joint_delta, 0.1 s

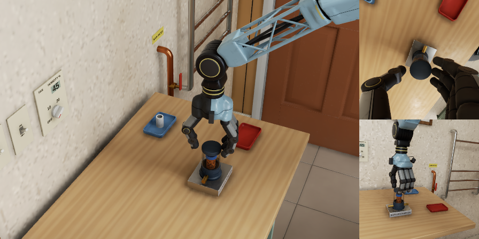R joints -22 39 -31 96 25 52 165, 760 12 146, 0 1 -100, -100 5 0, 64, tips 0 -45 176, 30 42 178, 0 42 178, -30 42 178. Torso joints 533. Camera 797 1126 1083, 4 -79 -61, -100 -5 0

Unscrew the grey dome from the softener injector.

R501504502503503491497482t500512500i500488500m500493500r500488500
